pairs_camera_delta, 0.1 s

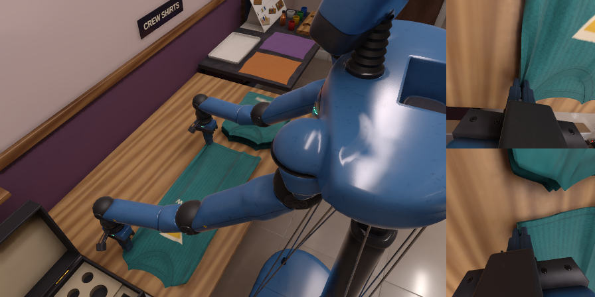R -66 -36 1626, 14 74 66, 88 22 -43, 5. L -350 358 1242, 14 74 66, 88 22 -43, 7. Base. Camera 1144, -3 -71 -70

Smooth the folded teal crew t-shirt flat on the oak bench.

R: position x=-3 y=+0 z=+2 grip=+2 | L: position x=-4 y=+0 z=+2 rotation rx=+0.0 ry=-0.2 rz=+0.2 grip=-1 | base forward=+0 left=+0 turn_left=+0.0
